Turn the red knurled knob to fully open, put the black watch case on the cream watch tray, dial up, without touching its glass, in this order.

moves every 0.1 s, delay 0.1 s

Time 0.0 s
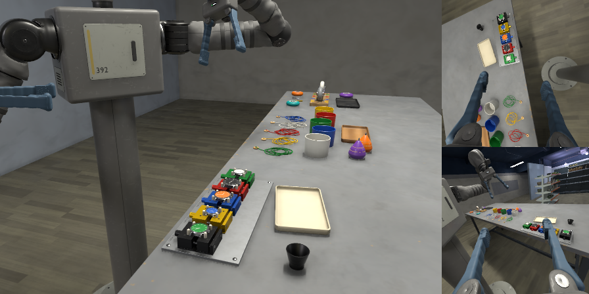C518 R408529432593507537537501407124e319578466 L499515493502590457426530560124e551499570

hold
Re490494500
Re474484499
Re461474498
Re454466497
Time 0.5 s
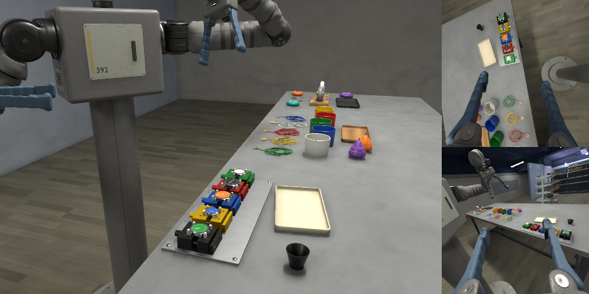C518 R408529432593507537537501407124e313574465 L499515493502590457426530560124e551499570

Re454462496
Re456458496
Re459456495
Re462453494
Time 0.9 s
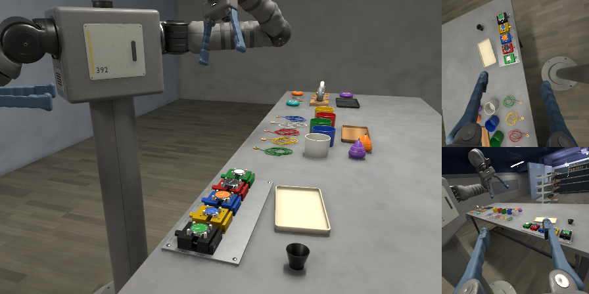C518 R408529432593507537537501407124e298560464 L499515493502590456426530560124e551499570

Re465451493
R500500500e469450492
Re474450491
Re478450491
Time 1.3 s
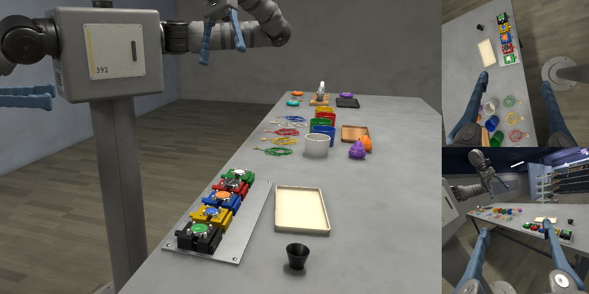C518 R408529432593507537537501407124e287544461 L499515493502590457426530560124e551499570

R501500500500500500460e482452490
R504501500502501500460e488462491
R510502500504503501460
R521503501509507503460
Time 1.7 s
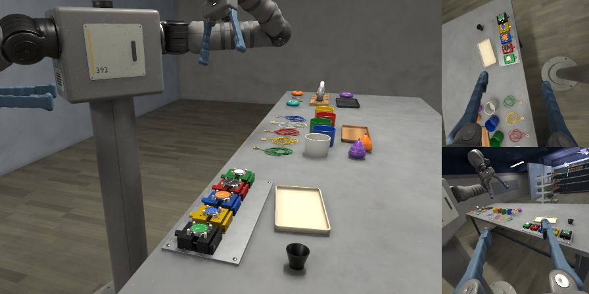C518 R409530432593507536536502407092e283531458 L499515493502590457426530560124e551499570

R533505501514510505465
R543507501518513506500
R548509501521515507500
R548509502521516507500
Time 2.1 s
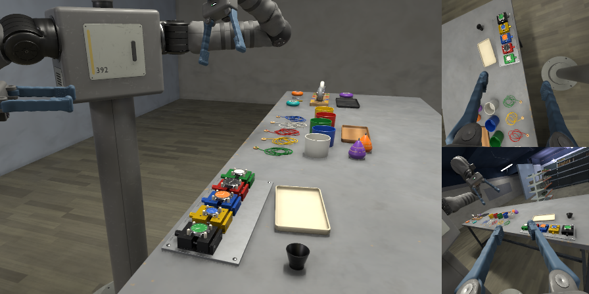C518 R422532432596506526524521405057e284526452 L499515493502590457426530560124e551499570

R540508501518513506500
R529507500513511505500
R522506499510508504500
R519505500509507504500
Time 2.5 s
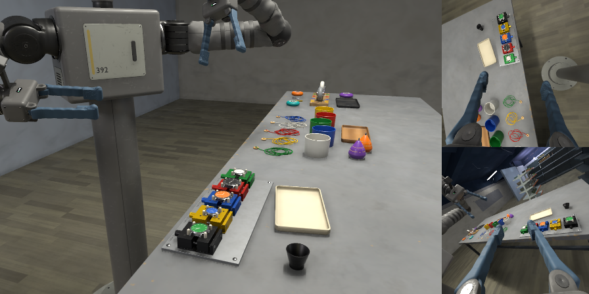C518 R433534432599509515510539408057e288521444 L499515493502590457426530560124e551499570

R518505500508506503500
R518504501508506503500
R518504501508506503500
R518504501508506503500
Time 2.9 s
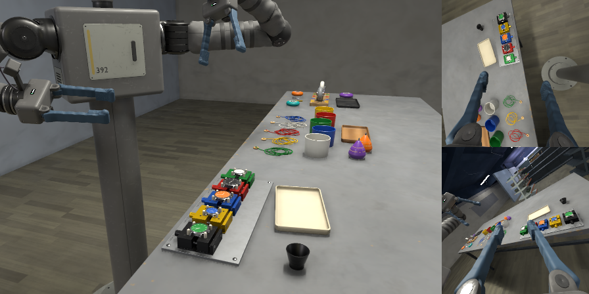C518 R439536432599511509503548412057e293520439 L499515493502590457426530560124e551499570

R516503501507505502500
R514503501506505502500
R512503500506504502500
R512503500506504502500
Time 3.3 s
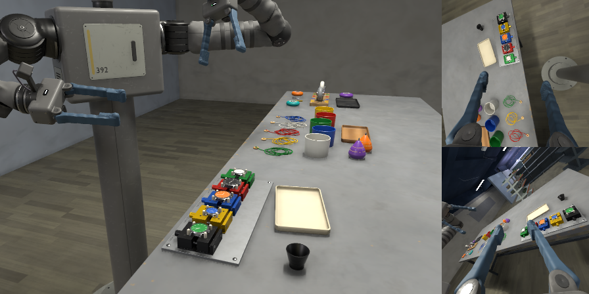C518 R444536432599512505497554416057e297516433 L499515493502590457426530560124e551499570

R512503500506504502500
R511504500505504502500
R511504500505504503500
R511505500505504503500
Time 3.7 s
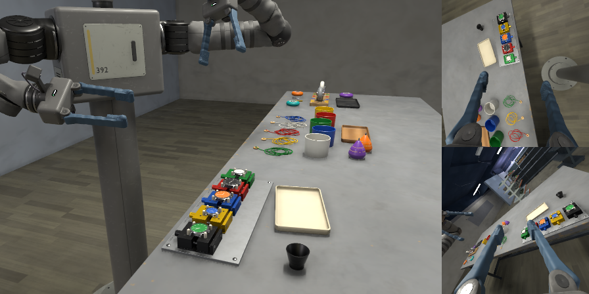C518 R448537432599514501493559420057e302512429 L499515493502590457426530560124e551499570

R511505500505504503500
R512505500505504502500
R512504500505504502500
R515505501507505503500
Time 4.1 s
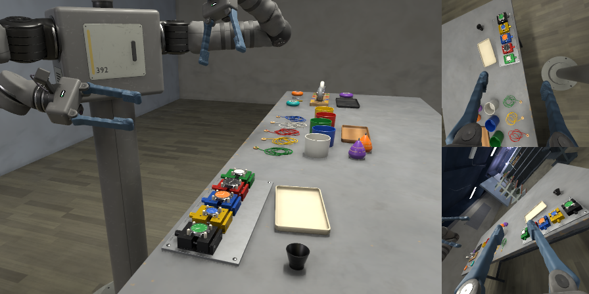C518 R452539432599516497488564424057e307510425 L499515493502590457426530560124e551499570

R531509501514510505500
R549517502522516508500
R562525502528520510500
R566530503531522512500
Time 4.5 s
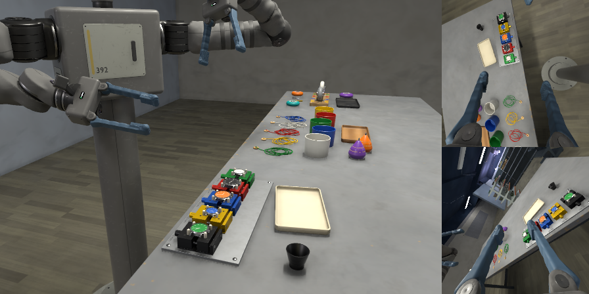C518 R465543432596524488474577442057e325511415 L499515493502590457426530560124e551499570

R565534504532523512500
R563537505532523512500
R556542505530522511500
R548545505529521510500
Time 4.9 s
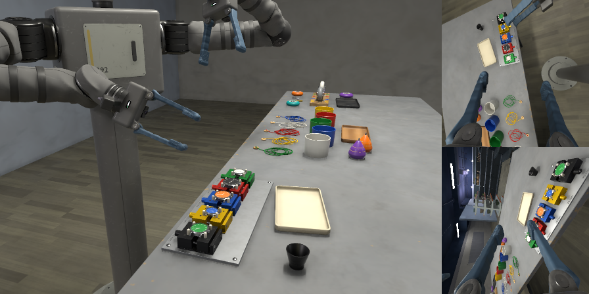C518 R486555433588542477453586480057e356516408 L499515493502590457426530560124e551499570

R535545504525519509500
R524542503522516508500
R513533501516512506500
R506525500511509504500
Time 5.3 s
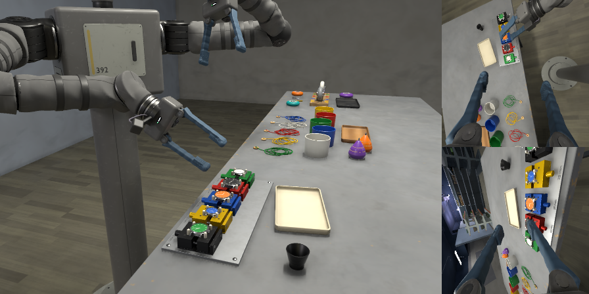C518 R495568434579556474445583512057e372523410 L499515493502590457426530560124e551499570

R503514500506505502500
R501507501
hold
hold
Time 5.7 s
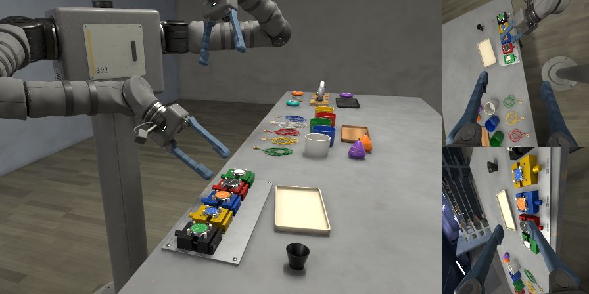C518 R496572434577559474445581519057e373525411 L499515493502590457426530560124e551499570

hold
R502512499
R504522499500501500500
R506527504
R506523509
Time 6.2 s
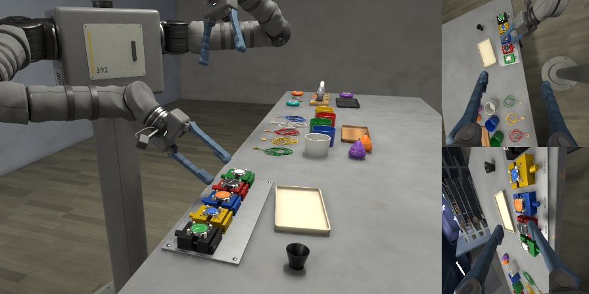C518 R497577434576559473445581519057e374528412 L499515493502590457426530560124e551499570

R505514513
R505508516
R506506519
R507508522
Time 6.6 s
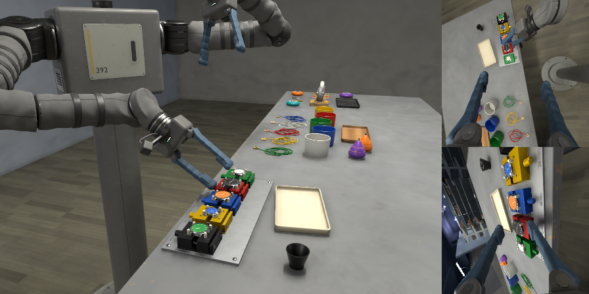C518 R499579437576558472445581519055e377531414 L499515493502590457426530560124e551499570

R506511519
R505514517
R505510516
R504504513
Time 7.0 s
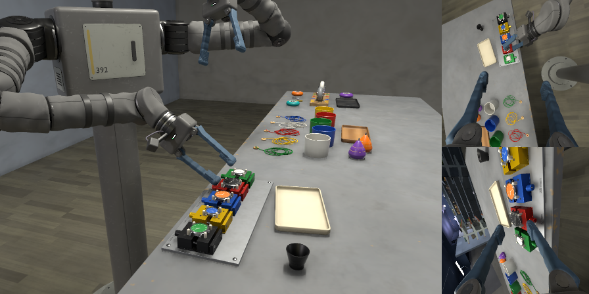C518 R501581444576559473444581519056e382534416 L499515493502590457426530560124e551499570

R500491502e503492498
R498482494e497484493
R494485482
R492491474
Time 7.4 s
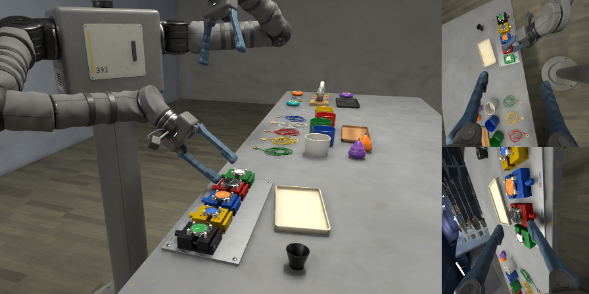C518 R501578442576558473445581519057e381531414 L499515493502590457426530560124e551499570

R490499471
R492503475
R495509486
R500512500
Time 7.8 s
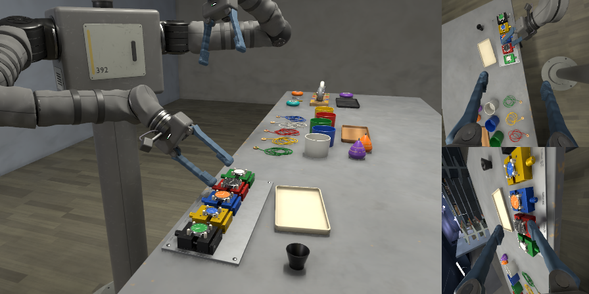C518 R498578434576559473445581519057e375529412 L499515493502590457426530560124e551499570

R503511510
R505507515
R506506519
R507508522
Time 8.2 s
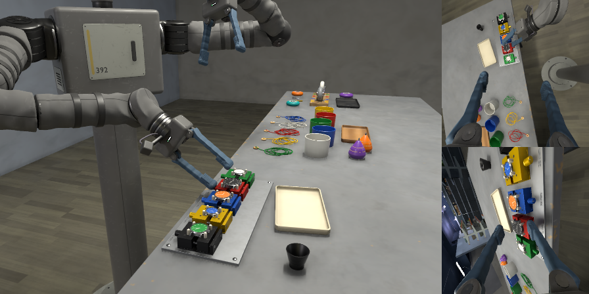C518 R499579437577558472445581519055e377531414 L499515493502590457426530560124e551499570

R506511519
R505514517
R505510516
R504504514
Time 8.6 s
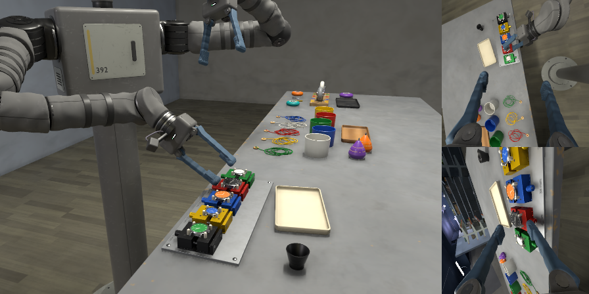C518 R501581444576559473444581519055e382534416 L499515493502590457426530560124e551499570

R501492502
R498483494
R494485483
R491491474
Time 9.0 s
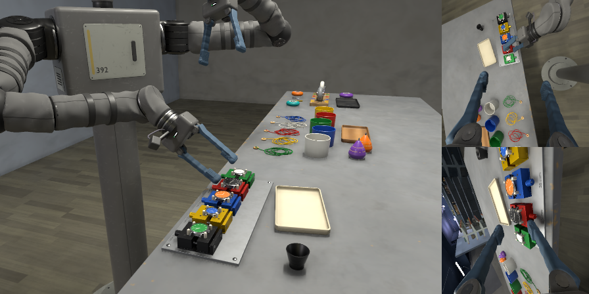C518 R501578442576559473445581519057e381532415 L499515493502590457426530560124e551499570

R490498471
R492504475
R496509486
R500512499e500504501
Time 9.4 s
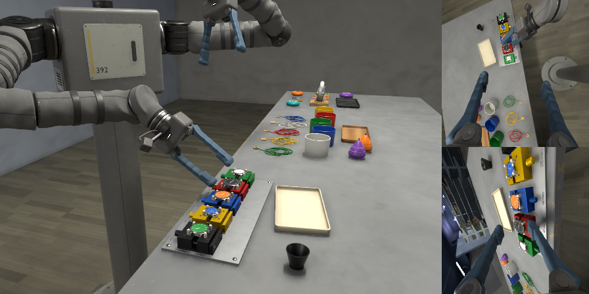C518 R498578434576559473445581519057e375530413 L499515493502590456426530560124e551499570

R503511510
R505507515
R506506520
R507508522
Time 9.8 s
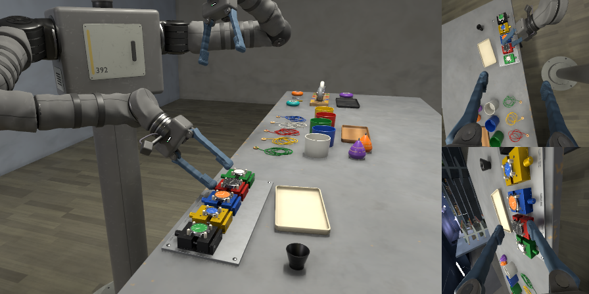C518 R499579437577558472445581519055e377532414 L499515493502590457426530560124e551499570

R506511519
R505514517
R505510516
R504504514
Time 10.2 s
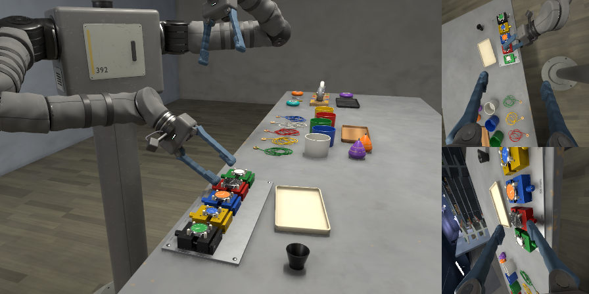C518 R501581443576559473445581519055e381534416 L499515493502590457426530560124e551499570

R501491504
R499478498
R496475492
R495477488
